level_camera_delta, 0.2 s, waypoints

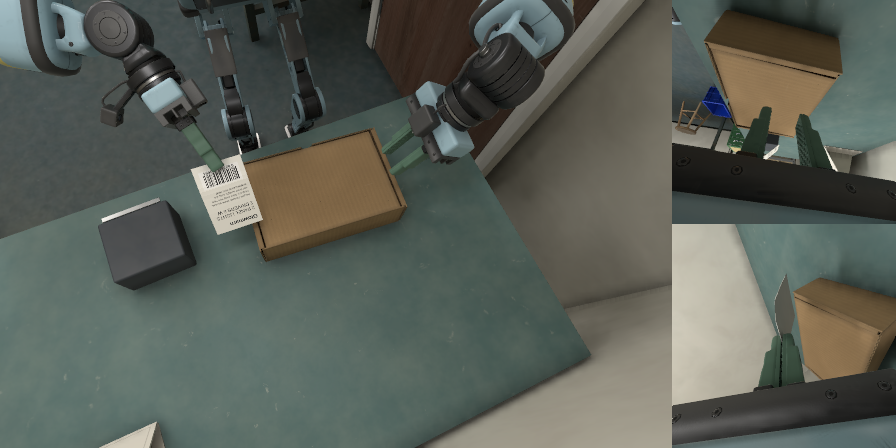R -159 554 289, 55 51 -66, -19 85 50, 0. L 124 585 320, -54 82 -16, 30 1 -95, 30. Base. Camera 738, 4 94 33, 100 -5 0

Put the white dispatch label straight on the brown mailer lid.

R549502507499502500501 L500500500 B500500500
